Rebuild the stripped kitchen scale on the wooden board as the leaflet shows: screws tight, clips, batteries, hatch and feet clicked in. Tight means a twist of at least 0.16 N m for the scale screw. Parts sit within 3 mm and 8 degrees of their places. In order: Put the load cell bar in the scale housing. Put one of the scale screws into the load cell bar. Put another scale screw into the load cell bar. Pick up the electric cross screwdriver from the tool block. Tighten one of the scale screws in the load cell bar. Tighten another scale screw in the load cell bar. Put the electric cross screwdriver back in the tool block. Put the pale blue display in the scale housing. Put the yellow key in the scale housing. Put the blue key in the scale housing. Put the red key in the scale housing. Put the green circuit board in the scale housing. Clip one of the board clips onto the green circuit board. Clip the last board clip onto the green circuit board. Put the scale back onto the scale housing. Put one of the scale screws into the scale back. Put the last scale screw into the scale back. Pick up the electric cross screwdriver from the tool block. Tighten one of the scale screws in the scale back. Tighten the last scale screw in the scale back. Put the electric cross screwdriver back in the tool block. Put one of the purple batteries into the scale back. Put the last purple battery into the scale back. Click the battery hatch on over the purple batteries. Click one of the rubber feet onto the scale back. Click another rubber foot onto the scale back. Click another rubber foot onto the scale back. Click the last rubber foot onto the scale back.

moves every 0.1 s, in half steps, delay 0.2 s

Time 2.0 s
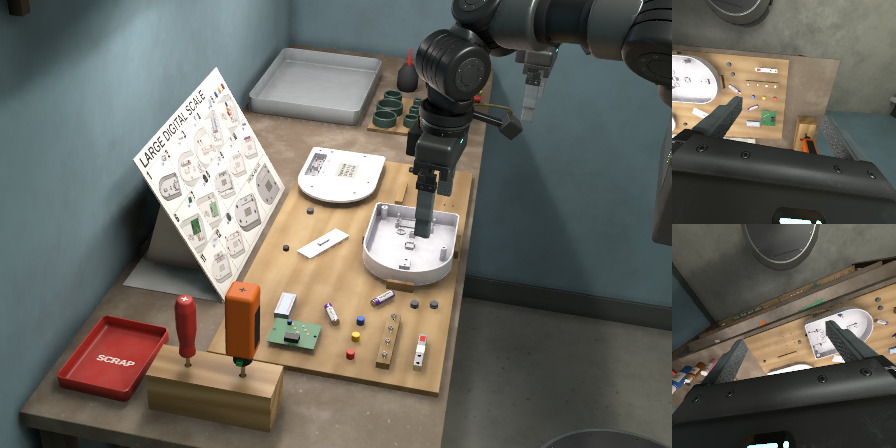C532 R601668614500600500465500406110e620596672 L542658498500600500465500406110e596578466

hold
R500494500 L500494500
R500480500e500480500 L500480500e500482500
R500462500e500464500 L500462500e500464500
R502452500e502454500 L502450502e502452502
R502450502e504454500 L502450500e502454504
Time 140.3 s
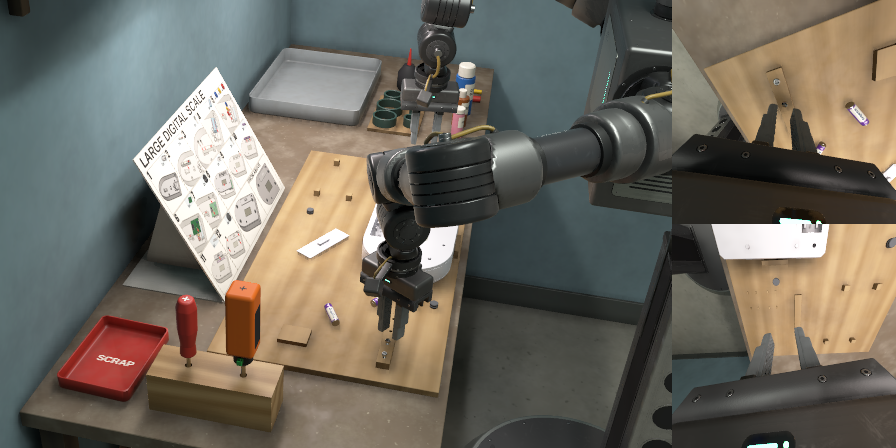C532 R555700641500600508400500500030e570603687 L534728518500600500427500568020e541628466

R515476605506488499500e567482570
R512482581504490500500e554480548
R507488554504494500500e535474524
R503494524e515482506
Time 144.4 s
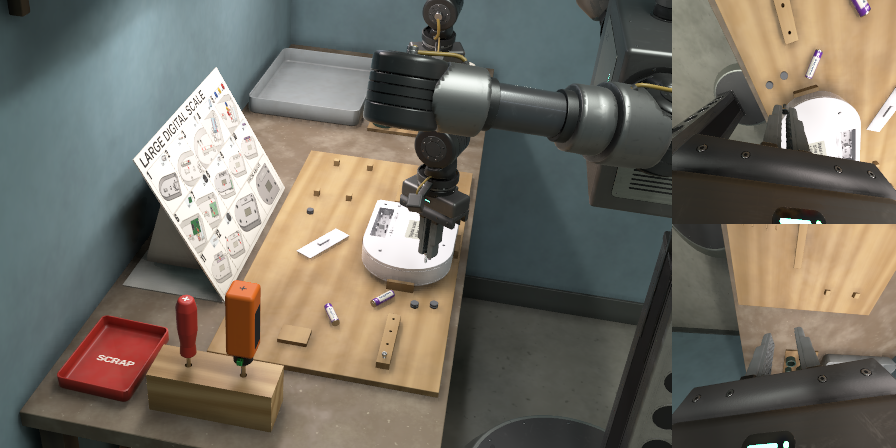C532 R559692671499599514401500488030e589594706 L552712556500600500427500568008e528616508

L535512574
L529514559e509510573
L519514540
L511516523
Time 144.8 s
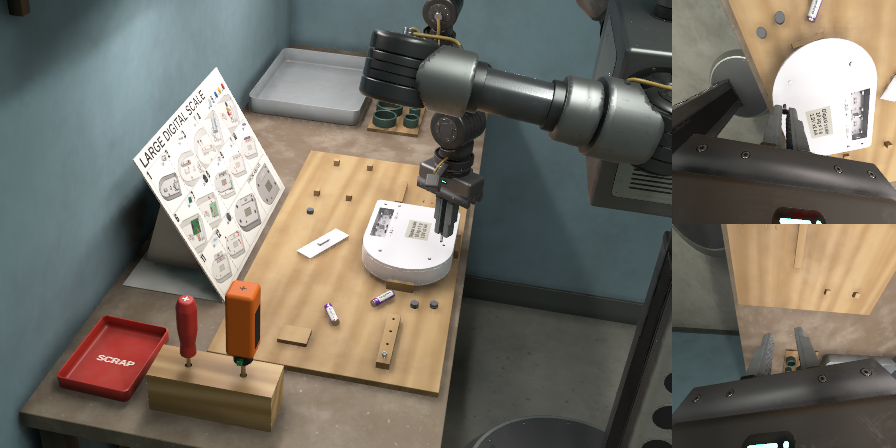C532 R559692671499599514401500488030e589595706 L560714574500600499427500568008e529618531

L505518509
L502518502
L500512500
L500506500
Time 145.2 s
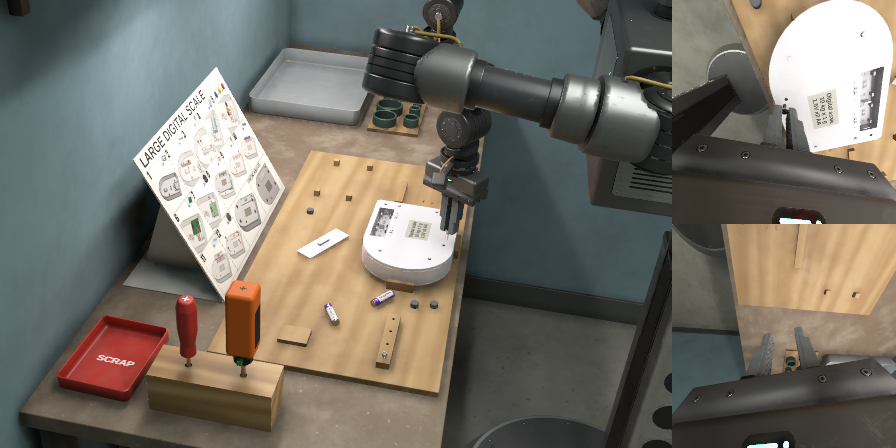C532 R560692671499599514401500488030e589594706 L563718581500600500427500568008e530621538

hold
hold
hold
hold
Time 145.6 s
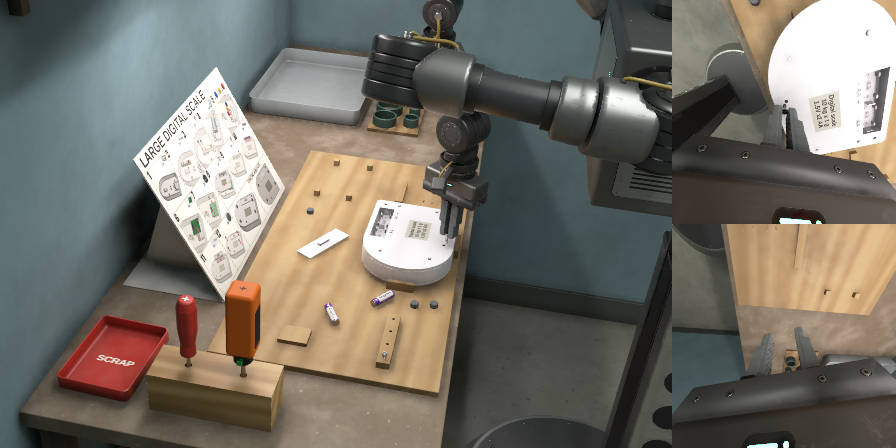C532 R560692671499599514401500488030e589594706 L564719581500600500427500568008e530623539

hold
L496500497
L493502495
L494502497
L498504498
L500504500
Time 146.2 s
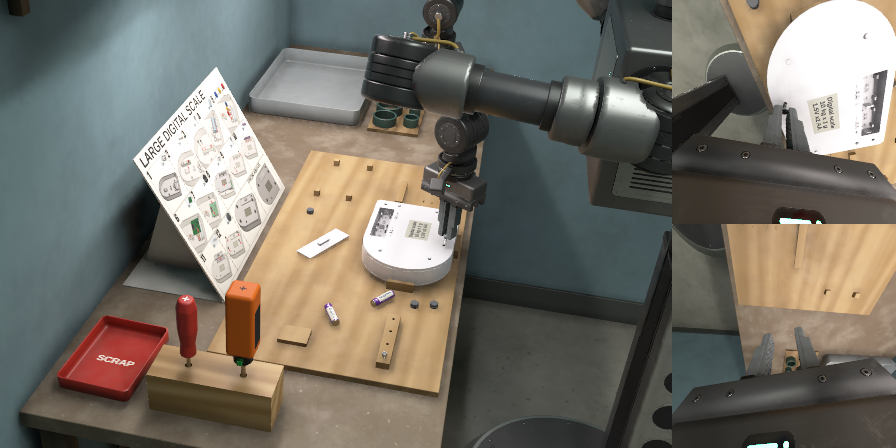C532 R560692671499599514401500488030e589594707 L563720580500600500427500568008e529623538

L502506500
L502506500
L500504500
L500502500
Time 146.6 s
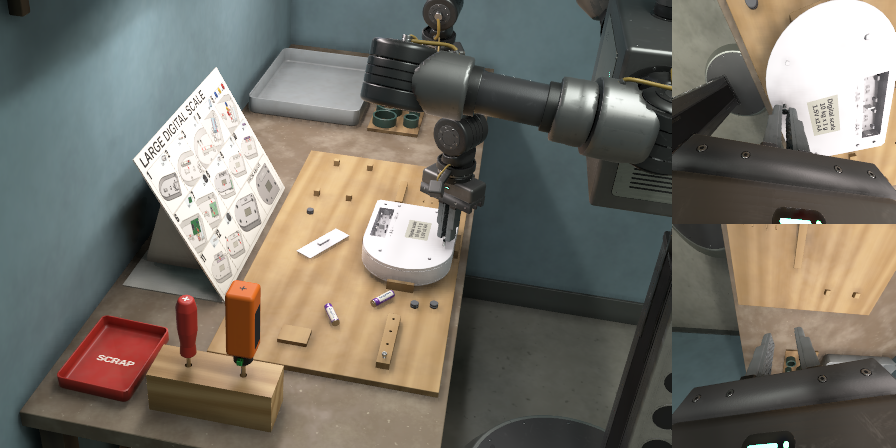C532 R560692671499599514401500488030e589594707 L562721580500600500427500568008e529624537

hold
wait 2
L500508500
L500516500
L500518500
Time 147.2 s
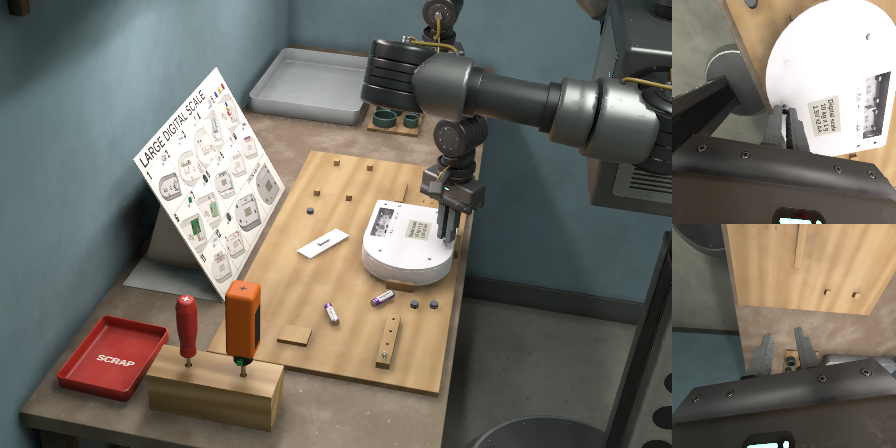C532 R560692671499599514401500488030e589594706 L562721580500600500427500568008e529624538

L500512500
L500506498
hold
hold
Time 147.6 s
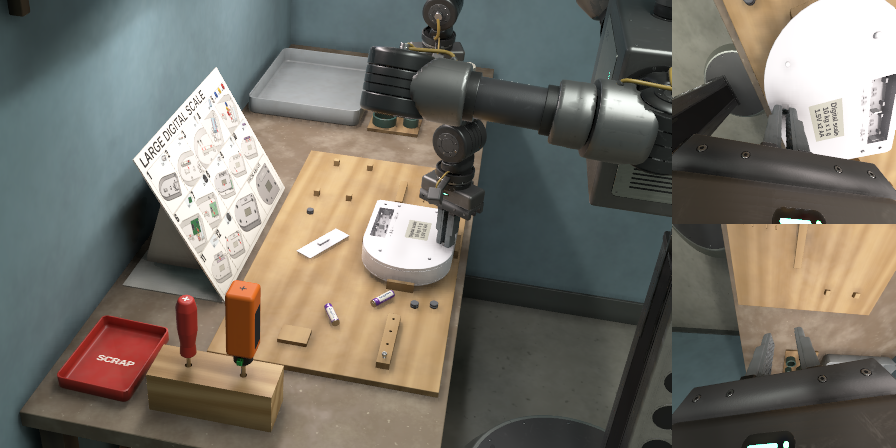C532 R559692671499599514401500488030e589594706 L562724580500600500427500568008e529627538

hold
L500502500500500500514
L500502500500500500507
hold
L502498498
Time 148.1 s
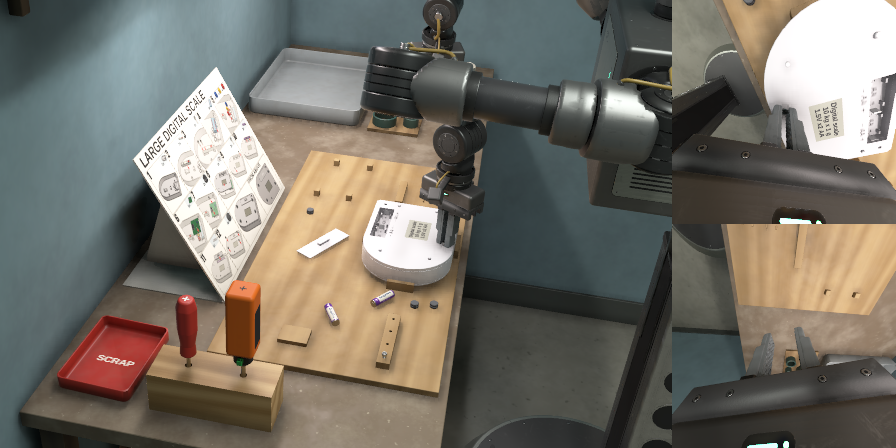C532 R560692671499599514401500488030e589594707 L562724580500600500427500568010e529627538

hold
hold
hold
hold
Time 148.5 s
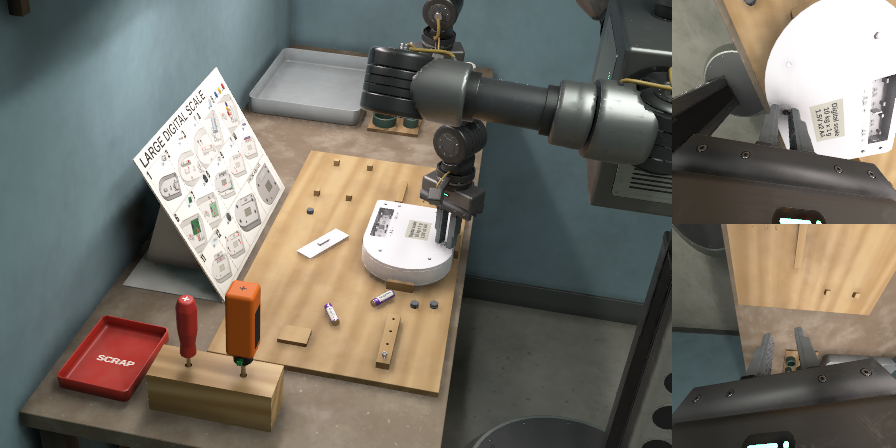C532 R559692671499599514401500488030e589594706 L563724580500600500427500568015e529627538

hold
L500488500
L498474496500500500505
L489470475
L479472448
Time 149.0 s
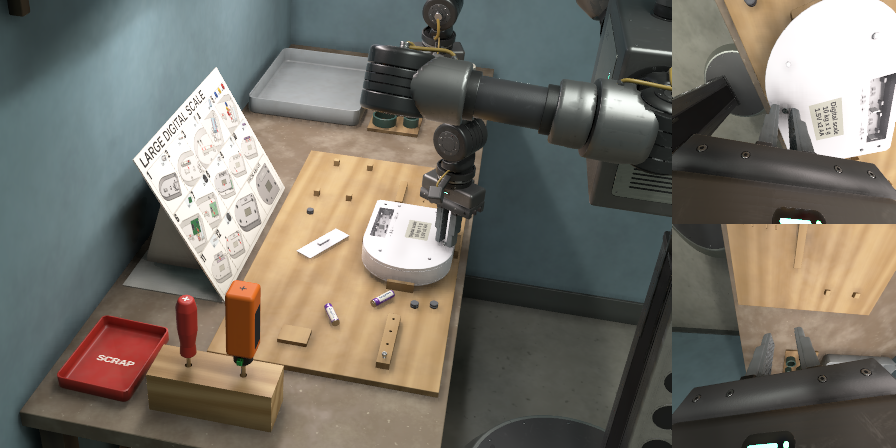C532 R559692671499599514401500488030e589594706 L562722580500600500427500568015e529626538

L466478420e490474406
L457484400e494476384
L457492395
L457496395
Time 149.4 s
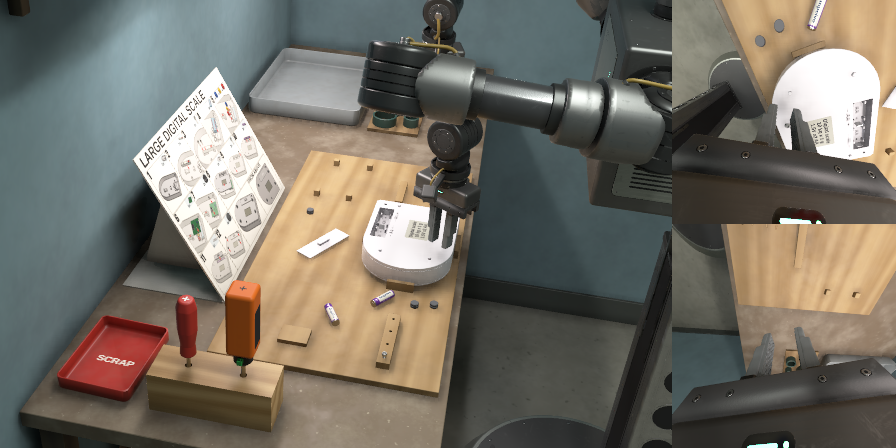C532 R560692671499599514401500488030e589594707 L558717570500600500427500568020e528621526

L457506397
L455514397
L455522395e534510381
L455526395e541514388
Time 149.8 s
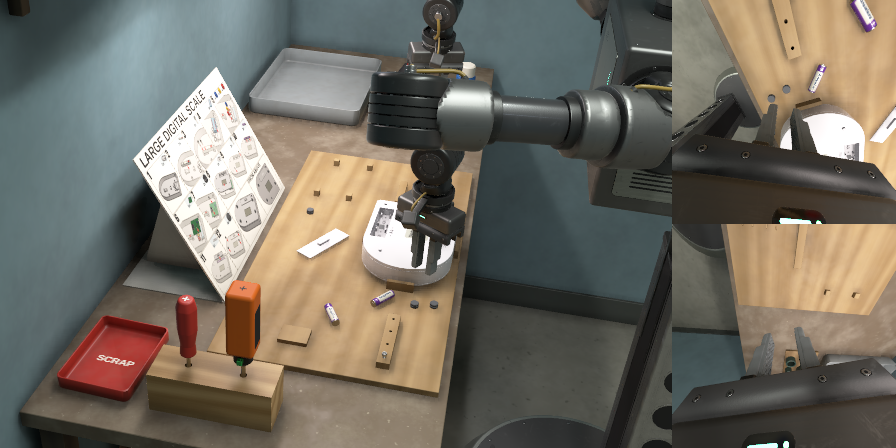C532 R560692671499599514401500488030e589594707 L548717545500600500427500568020e529620498

L455526397e545516396
L459528398
L465526414
L471522429
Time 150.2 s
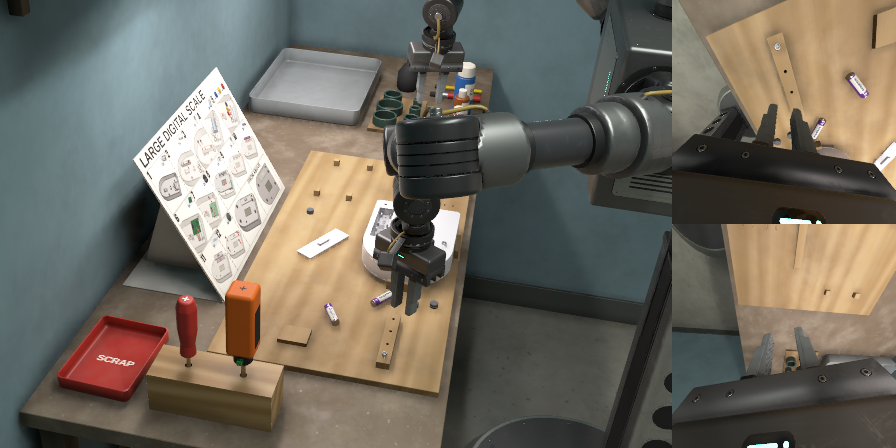C532 R559692671499599514401500488030e589594707 L538722523500600500427500568020e537623473

L478514454
L487510473
L495510489
L500510496
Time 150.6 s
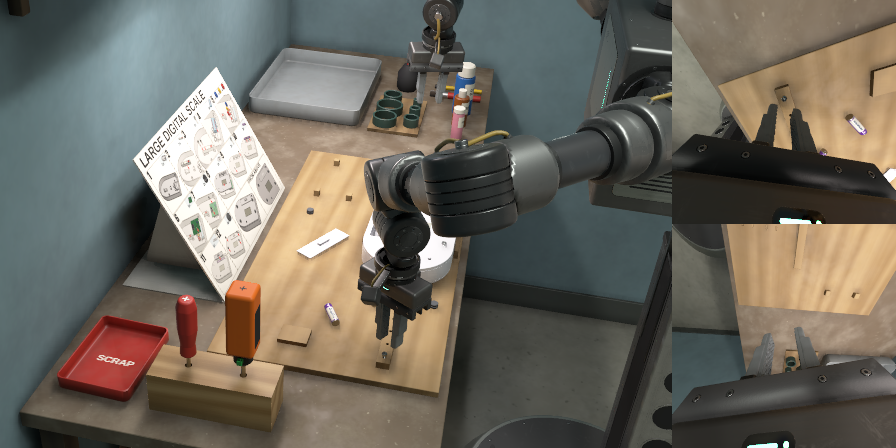C532 R559692671499599514401500488030e589594707 L532727510500600500427500568020e545626460

hold
L500502500
hold
hold
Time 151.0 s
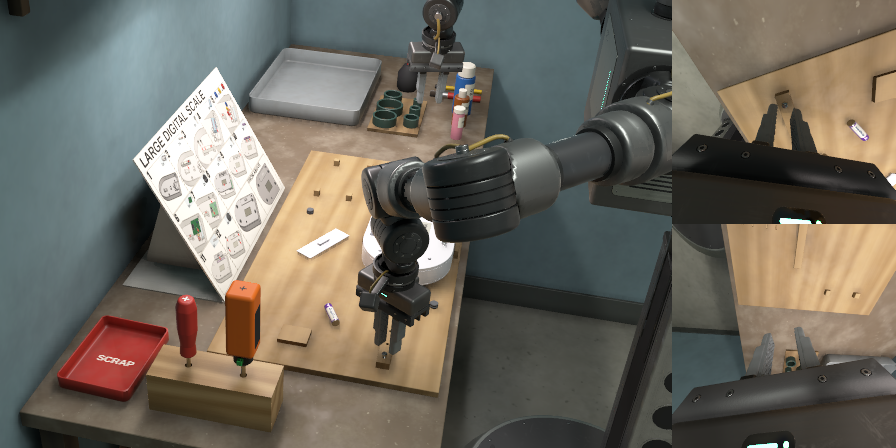C532 R559692671499599514401500488030e589594707 L532728509500600500427500568020e546627459

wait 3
L500512498
L498524496
L498520496
hold
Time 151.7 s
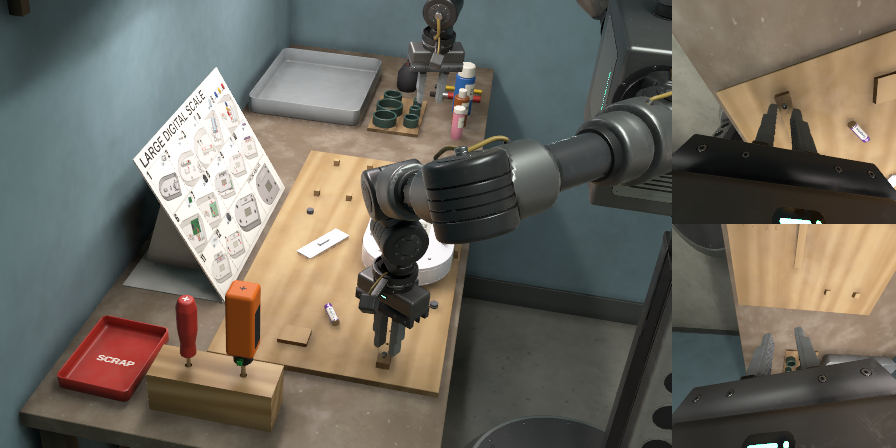C532 R560692671499599514401500488030e589594706 L532729509500600500427500568020e546628459

hold
L502498500500500500480
hold
L500500500
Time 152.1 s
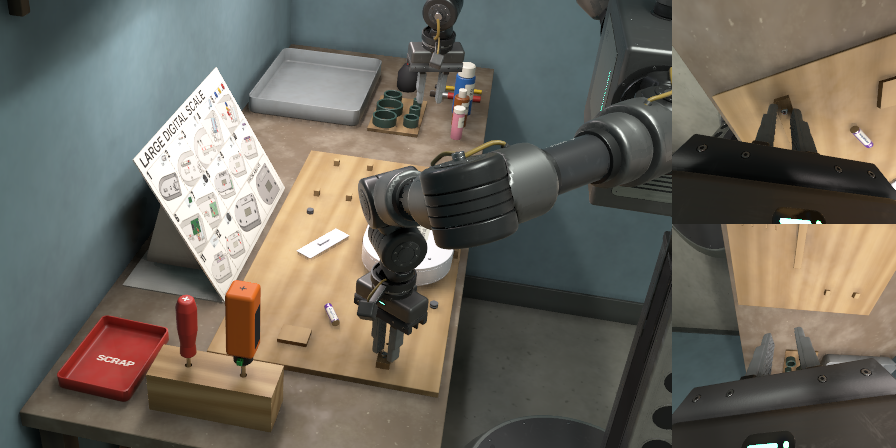C532 R559692671499599514401500488030e589594707 L532732509500600500427500568020e545630459

hold
hold
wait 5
L500486500
L500470500
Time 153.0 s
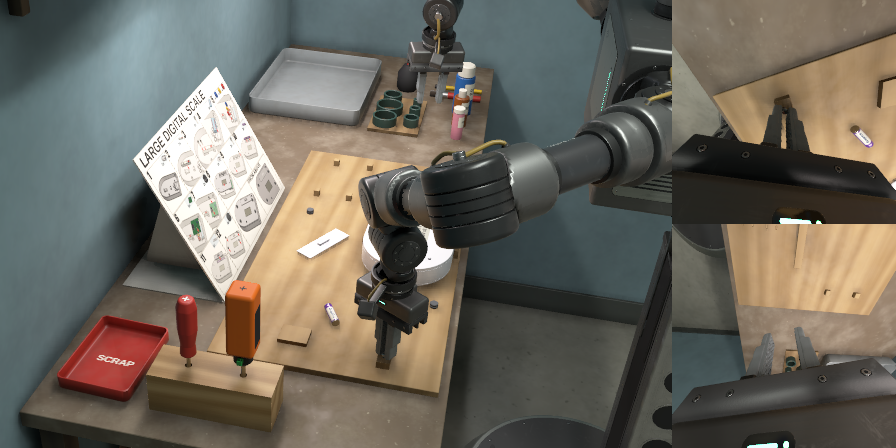C532 R560692671499599514401500488030e589594707 L532732509500600500427500568008e545630459

L500460500
L500462504
L503470528e485474524
L503476554e468480550
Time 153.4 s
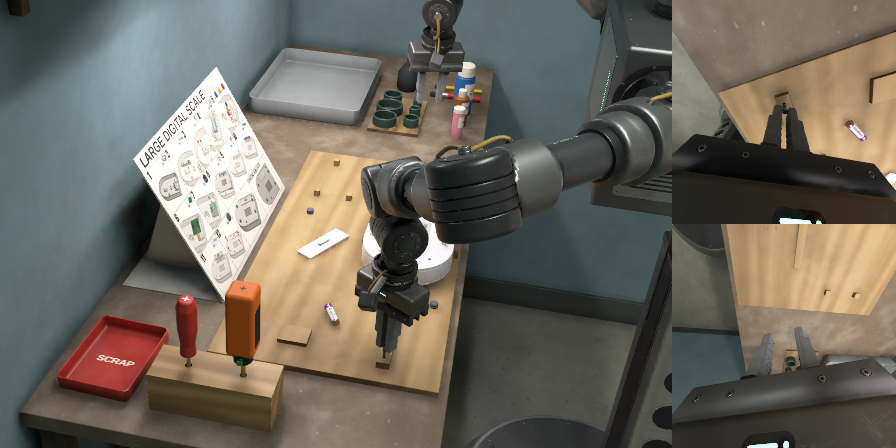C532 R559692671499599514401500488030e589594707 L531727509500600500427500568008e546627458

L504476582e456480568
L505470602
L506468610
L508470612
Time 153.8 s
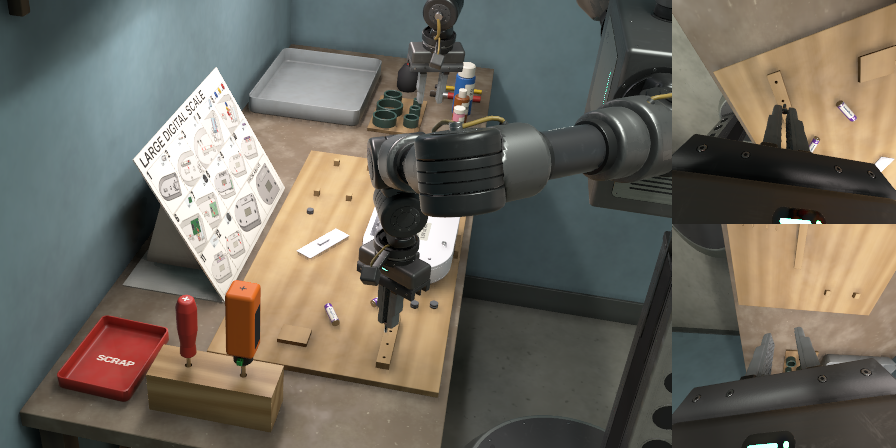C532 R560692671499599514401500488030e589595706 L532721519500600500427500568008e541622466

L506472610
L505476608e471478606
L505482608
L505486608
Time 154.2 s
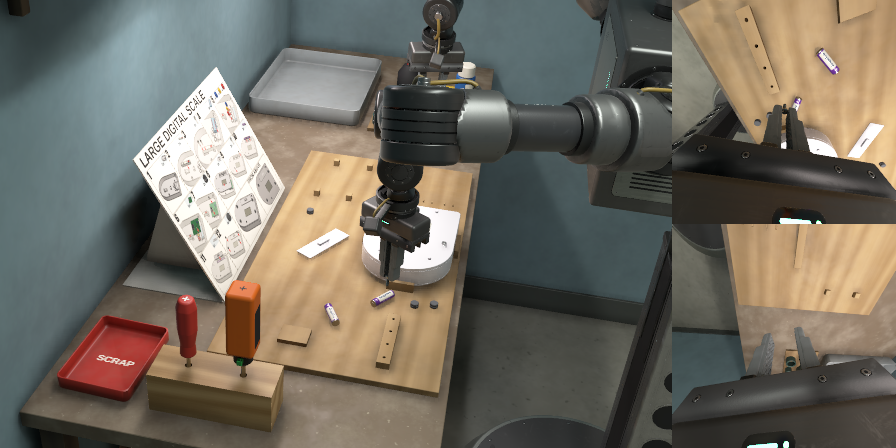C532 R560692671499599514401500488030e589594706 L533714542500600500427500568008e532618488

L507494608
L506498610
L506502610e502500611
L505504608e507502606
